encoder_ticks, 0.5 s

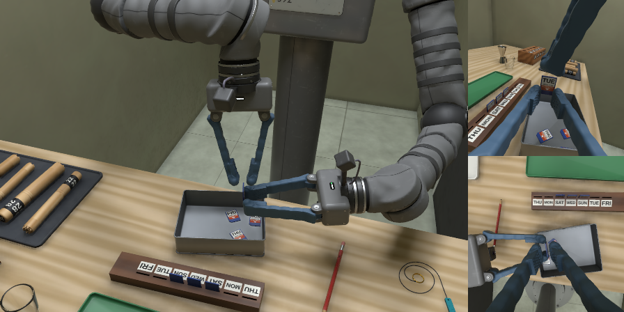R joints 81 19 -77 90 -143 107 20, 598 -7 175, 24 12 -96, 25 -97 -6, 12. L joints 27 21 -27 84 -93 65 -90, 595 9 120, 25 -96 -12, -97 -25 0, 18. Camera 1090 134 613, -75 -24 -61, -30 95 0
2967,2266,1169,3072,419,3265,2280,12,2351,2291,1746,3008,986,2784,1022,18

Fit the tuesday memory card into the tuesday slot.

2945,2264,1163,3067,409,3244,2288,12,2351,2291,1746,3008,986,2784,1022,15
